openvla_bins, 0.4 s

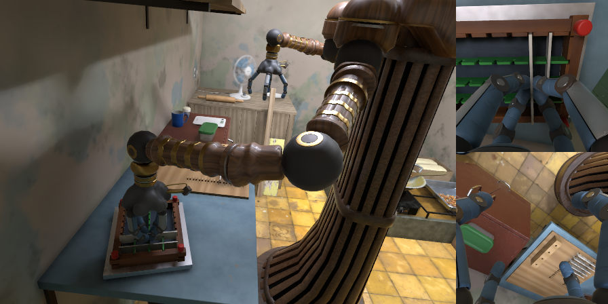R 208 -318 1563, -8 90 43, -22 40 -89, 157, tips 0 -89 179, 89 0 179, 0 88 179, -88 0 179. L -232 240 850, -7 90 44, 84 30 -46, 5, tips 0 12 179, 13 -1 179, 1 -13 179, -13 0 178. Base. Camera 665, 8 -90 -43

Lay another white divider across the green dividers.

128 128 128 128 128 128 206 128 128 128 128 128 128 128 128 128 128 128 128 128 130 130 128 128 128 0 128 129 128 129 128 128 128 127 129 127 128 129 128 128 128
